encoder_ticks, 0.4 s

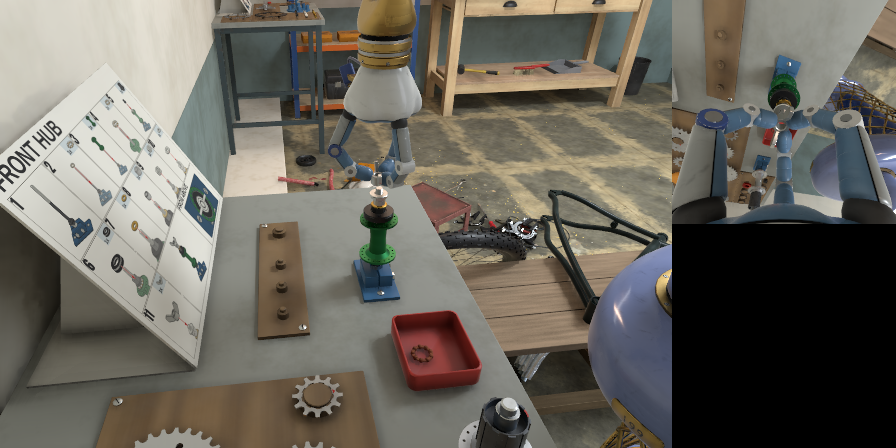R joints 100 41 79 107 -43 71 -162, 362 -291 166, -1 0 -100, -90 43 1, 13, tips 0 -17 132, 11 5 132, -13 7 132. Torso joints 490. Base. Camera 619 215 451, -31 -79 -53, -93 37 -1
3189,2512,2949,3260,1562,2855,206,13,0,-17,132,11,5,132,-13,7,132,490,0,0,2048

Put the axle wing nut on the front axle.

3192,2514,2946,3265,1559,2850,206,0,0,-3,122,-10,-5,114,6,-4,115,490,0,0,2048
